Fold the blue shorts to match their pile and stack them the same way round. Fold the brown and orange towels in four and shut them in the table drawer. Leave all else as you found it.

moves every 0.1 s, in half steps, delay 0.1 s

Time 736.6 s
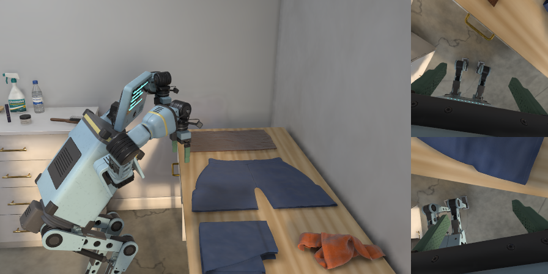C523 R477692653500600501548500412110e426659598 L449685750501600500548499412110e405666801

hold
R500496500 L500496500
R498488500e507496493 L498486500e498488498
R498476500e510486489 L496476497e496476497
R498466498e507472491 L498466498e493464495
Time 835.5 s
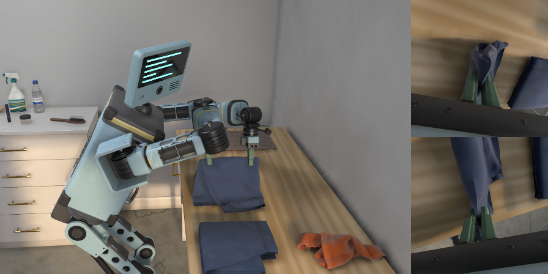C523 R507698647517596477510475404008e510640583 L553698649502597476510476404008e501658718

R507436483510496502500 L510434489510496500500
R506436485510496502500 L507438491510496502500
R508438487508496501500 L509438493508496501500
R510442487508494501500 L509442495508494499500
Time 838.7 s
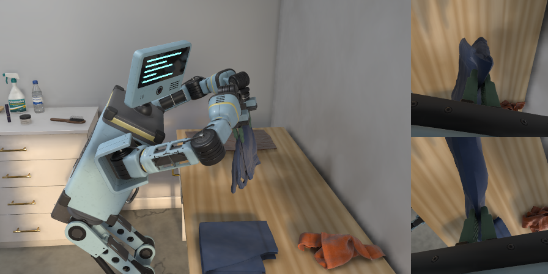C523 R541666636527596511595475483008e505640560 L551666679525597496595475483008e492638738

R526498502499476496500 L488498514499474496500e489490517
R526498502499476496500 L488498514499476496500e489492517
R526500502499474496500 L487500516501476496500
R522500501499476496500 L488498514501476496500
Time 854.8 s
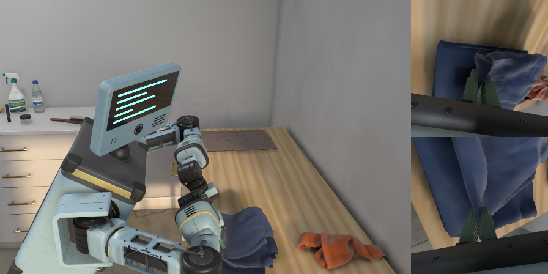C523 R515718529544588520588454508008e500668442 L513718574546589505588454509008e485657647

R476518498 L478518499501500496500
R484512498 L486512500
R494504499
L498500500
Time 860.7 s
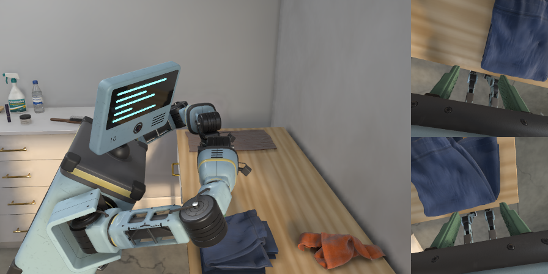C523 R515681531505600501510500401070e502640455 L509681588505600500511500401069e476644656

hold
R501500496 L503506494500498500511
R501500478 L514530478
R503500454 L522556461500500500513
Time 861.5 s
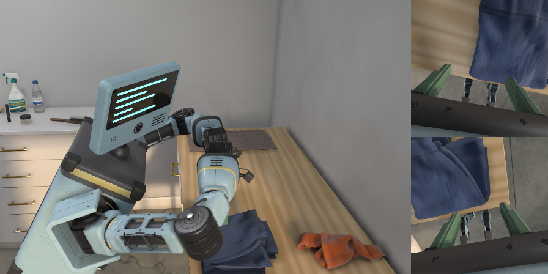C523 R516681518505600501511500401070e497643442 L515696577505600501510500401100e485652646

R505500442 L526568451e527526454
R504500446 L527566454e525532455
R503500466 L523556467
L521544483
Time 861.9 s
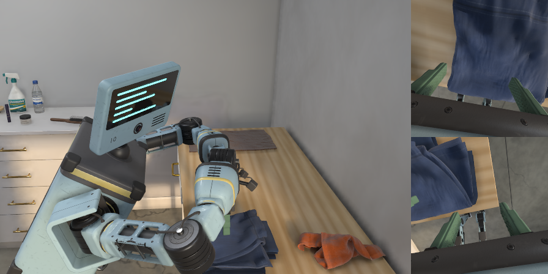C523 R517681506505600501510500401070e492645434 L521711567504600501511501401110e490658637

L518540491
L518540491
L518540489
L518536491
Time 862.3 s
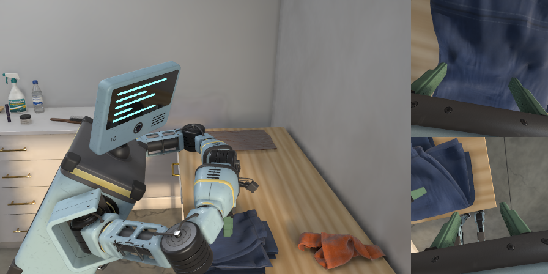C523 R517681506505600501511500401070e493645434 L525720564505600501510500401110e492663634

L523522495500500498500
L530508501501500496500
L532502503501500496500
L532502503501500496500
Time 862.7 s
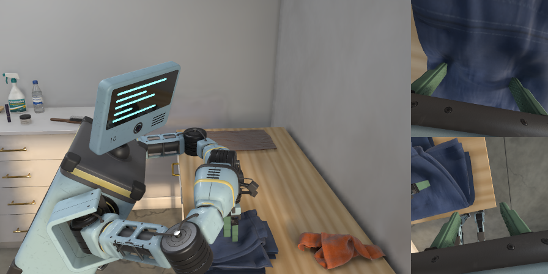C523 R517681506505600501510500401070e492645434 L531724563506600501510500401110e493665631

L532502503
L534502503501500496500
R500500500 L534502503
L532500505501500496500
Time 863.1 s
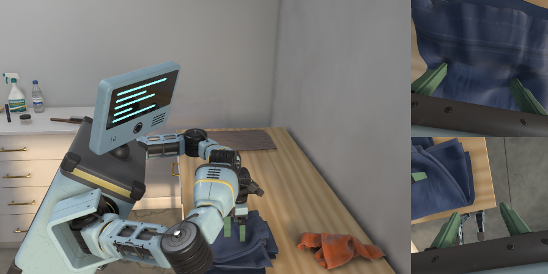C523 R517681506505600501510500401070e493645434 L538724564508600501510500401110e494665629

L532500503501500496500
L534500503501500496500
L534502503501500496500
L532502503501500496500
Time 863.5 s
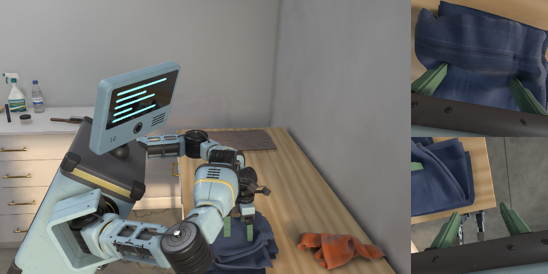C523 R517681506505600501510500401070e492645434 L544724565510599501510500400110e494665626

L528504502501500494500
L526506504501500494500
L524508504501498494500
L524508502501498494500
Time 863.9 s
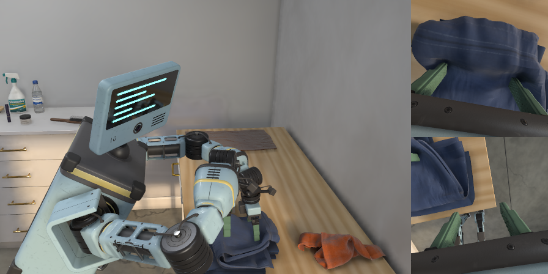C523 R517681506505600501510500401070e492645434 L550724566514599502510500400110e495666624

L524508502501500494500
L524508504501500494500
L516506502
hold
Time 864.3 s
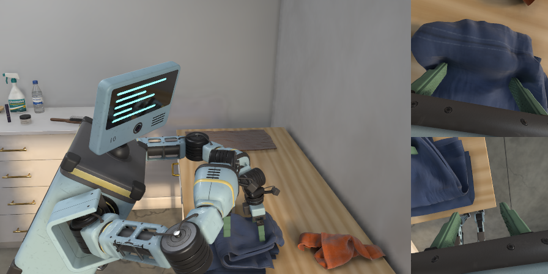C523 R517681506505600501510500401070e492645434 L555725566518598502510500401110e495666623

hold
hold
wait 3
L494502499
L486500498500500502500
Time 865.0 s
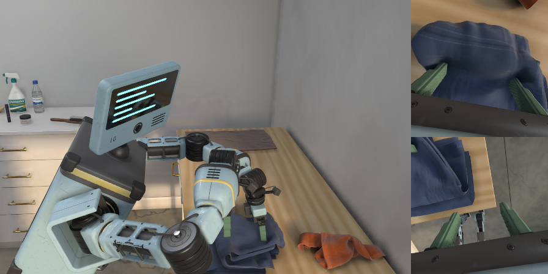C523 R517681506505600501510500401070e492645434 L555725566518598502510500401110e495666623

L484498500
L484498498500500502500
L484498498500500502500
L482496497500500502500
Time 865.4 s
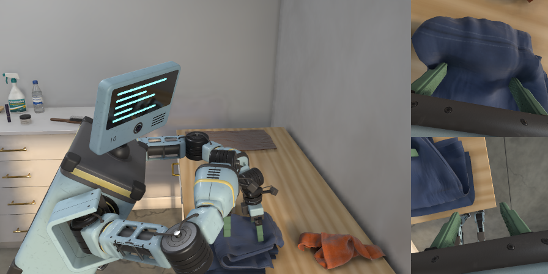C523 R517681506505600501510500401070e492645434 L552725566517599502510500401110e495666625

L482498499500500502500
L480498499499500504500
L478500499
L478500497
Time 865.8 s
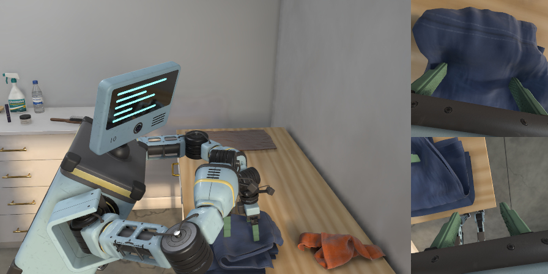C523 R517681506505600501510500401070e493645434 L547724565515599501510500401110e494666627

L478500499502500502500
L478498499501500504500
L478498497499500504500
L480500497
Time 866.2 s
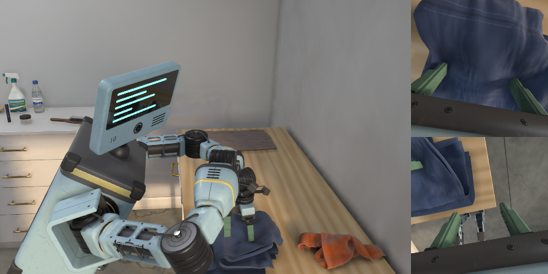C523 R517681506505600501510500401070e492645434 L543724565513599502511500401110e494665628

L488500498500500502500
hold
hold
hold
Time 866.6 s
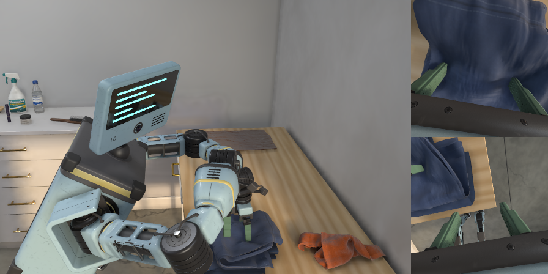C523 R517681506505600501510500401070e493645434 L541724565512599501511500401110e494665629

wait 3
L492504501
L486504500
L486504500
L486502498500500502500
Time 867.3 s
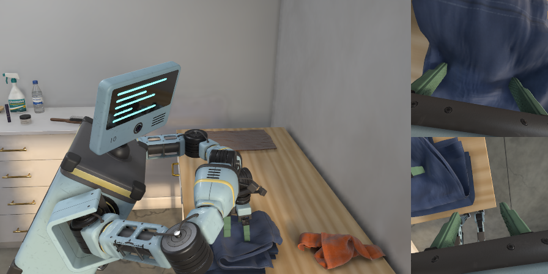C523 R517681506505600501510500401070e492645434 L539724564512599501510500401110e493666630

L484502498
L484500500e500490502
L484500500500500502500e500492502
L482500497
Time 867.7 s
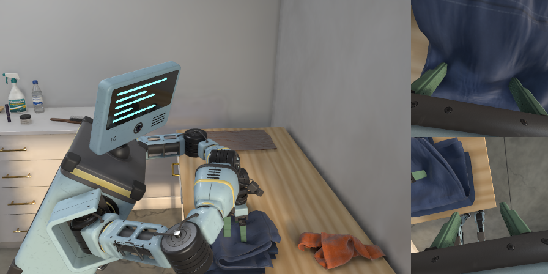C523 R517681506505600501510500401070e492645434 L536724564511599501511500401110e493664631

L482502497500500502500
L486500498
L492500499
hold
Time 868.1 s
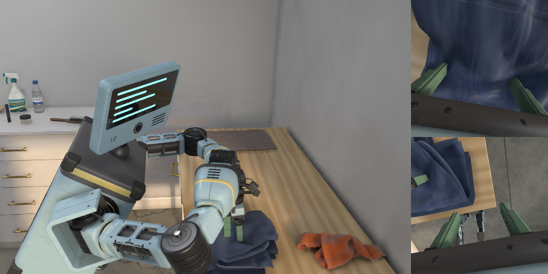C523 R517681506505600501510500401070e492645434 L533724564511599501511500401110e493664632

hold
hold
L498482500
L498462500
L500454500
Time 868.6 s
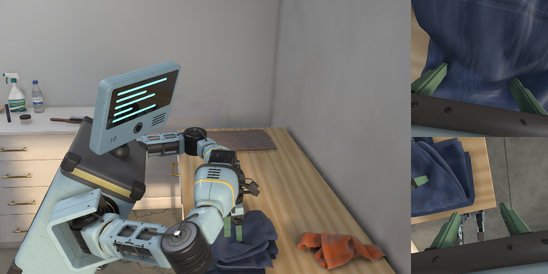C523 R517681506505600501510500401070e492645434 L533722564511599501511500401110e493663632

L500452502
L496442512
L491432521
L485428528
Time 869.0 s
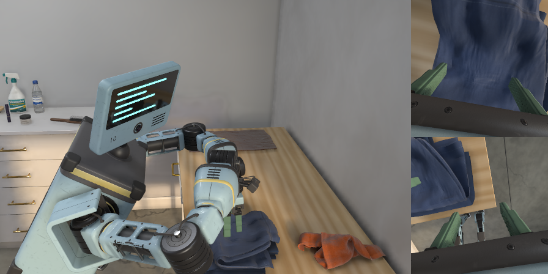C523 R517681506505600501510500401070e492645434 L532710565511599501510500401110e491656634

L486428526
L486428526
L488432524
L492458515
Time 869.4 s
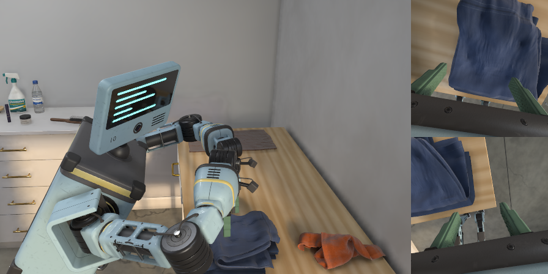C523 R517681506505600501510500401070e492645434 L529694571511599501511500401110e488649639

hold
hold
hold
hold
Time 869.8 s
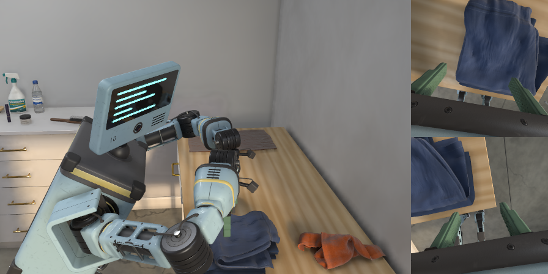C523 R517681506505600501510500401070e492645434 L528691572511599501510500401110e488648639

L500500500 B501500500
B509502500
B524504500
R506502503500500502500 B539507499
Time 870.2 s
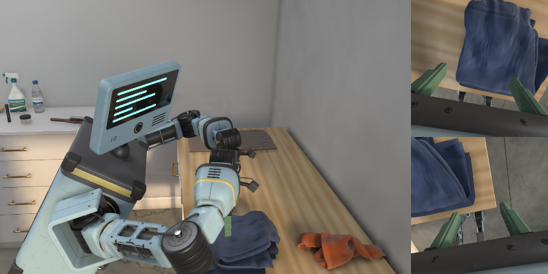C523 R520680507506600501510500401070e497645435 L531690573511599501510500401110e492648641

L512506504500500502500 B547508499
B547508499
R498500500 B540507499
R494498497 B526505499
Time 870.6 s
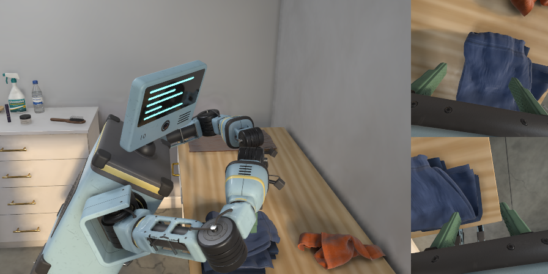C523 R541681512504600500510500401070e515645441 L552691579510599501510500401110e511648646

hold
B500500500
B499499500
B501500500
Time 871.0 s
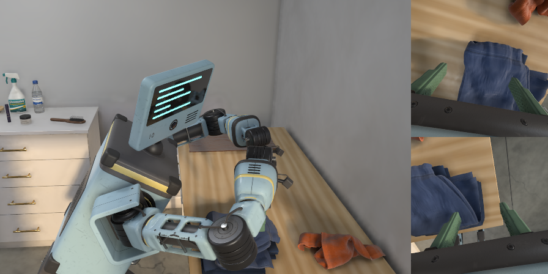C523 R542680512505600501510500401070e518645441 L553690579511599501510500400110e514648646

B503501500
B505501500
B506501500
B506501500
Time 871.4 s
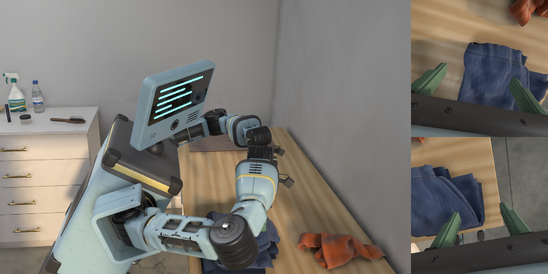C523 R544681513505600501510500401070e520645442 L555691580510599501510500401110e516648647

B507501500
B508501500
B508501500
B509502500
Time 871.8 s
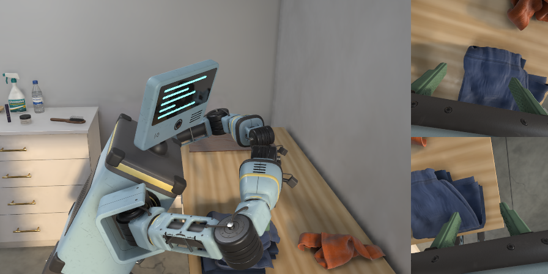C523 R548681514505600501510500401070e523645442 L559691580510599501510500401110e519648648

B509502500
B510502500
B510501500
B510501500
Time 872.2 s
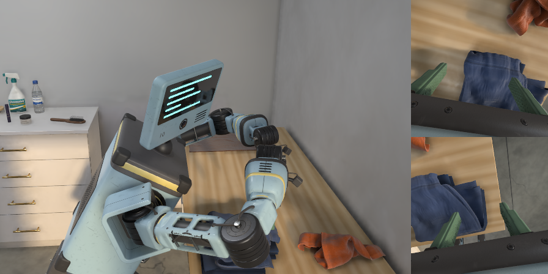C523 R552681515505600500510500401070e527645444 L563691582510599501510500401110e523648649

B510502500
B510502499
B511502499
B511502500
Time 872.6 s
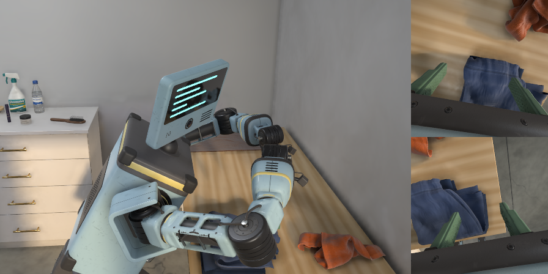C523 R556681516505600500510500400070e531645445 L567691583510599501510500400110e527648650

B511502500
B510502500
B510502500
B509502500
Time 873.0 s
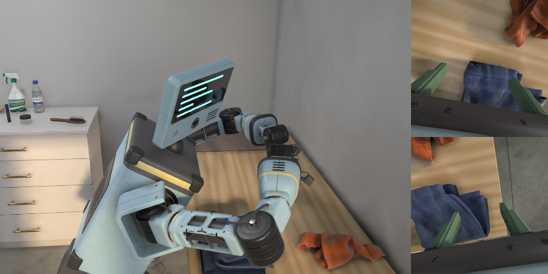C523 R561681518505600500510500400070e535645446 L572691584510599501510500400110e532648651

B509501500
B509501500
B509501500
B508501500
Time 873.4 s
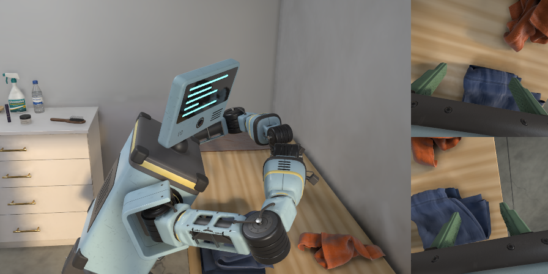C523 R564681518505600501510500400070e539645447 L576691585510599501510500400110e536648652

B507501500
B506502499
B505501499
B504501500
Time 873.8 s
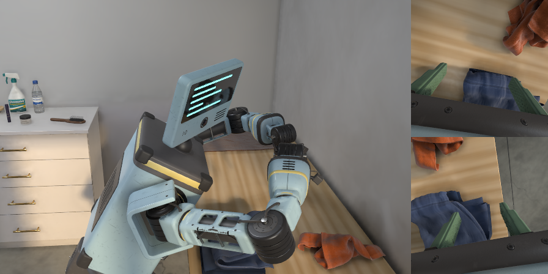C523 R567681519505600500510500400070e542645448 L578691586510599501510500400110e538648653

B503501501
B503500500
hold
hold
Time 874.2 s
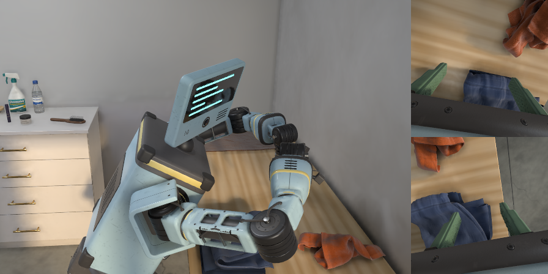C523 R568681519505600500510500400070e543645448 L580691586510599501510500400110e540648653

hold
hold
hold
hold
hold
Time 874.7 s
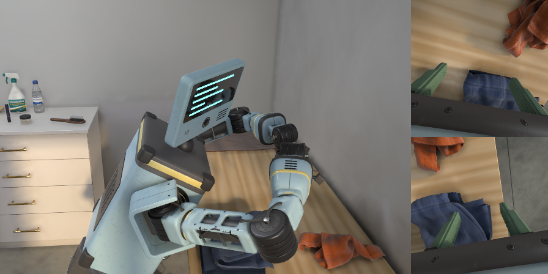C523 R568681519505600501510500400070e543645448 L579691586510599501510500400110e540648653

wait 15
L504504499500500500488
L522524489501500494500
L540544480502500490483
L550556477502500488500
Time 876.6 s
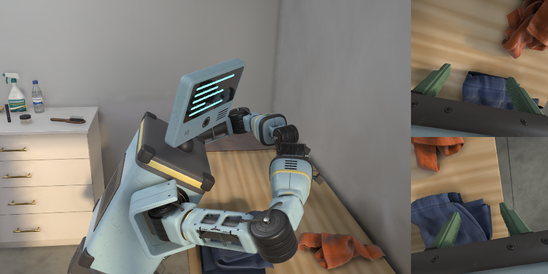C523 R568681519505600500510500400070e543645448 L582694584513599501510500400091e541651650

L552556478500500486488
L550554475500500486500
L550554475500500486488
L550554475500500486500
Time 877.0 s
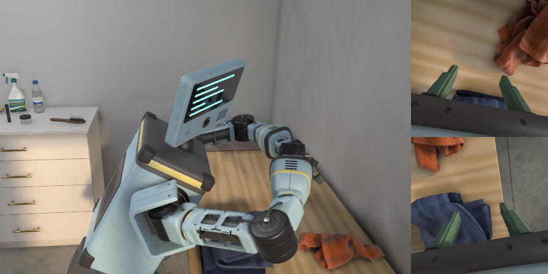C523 R568681519505600500510500400070e543645448 L594706579522597502510500400067e544657644

L550556475502500486488
L550554477502500486500
L546550479500500486500
L528532486
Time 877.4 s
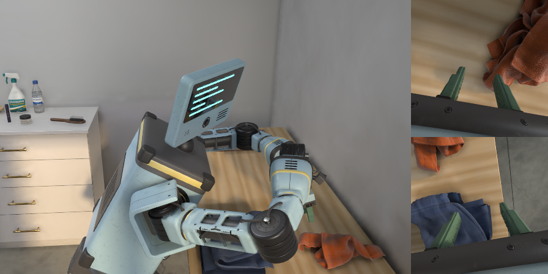C523 R568681519505600500510500400070e543645448 L605718574532595504510500400050e547663637

hold
L502500500
hold
L502502500500500500497
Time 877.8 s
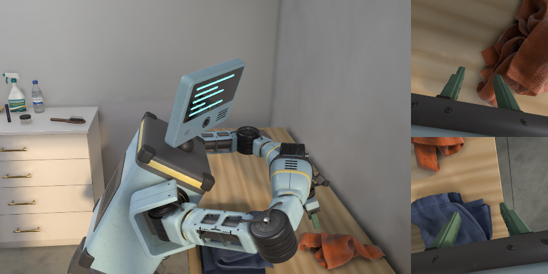C523 R568681519505600500510500400070e543645448 L607721573534594503510500401050e547664636

L514512502500500502500
L526524502497500504500
L532530501497500506500
L532528501497500506495
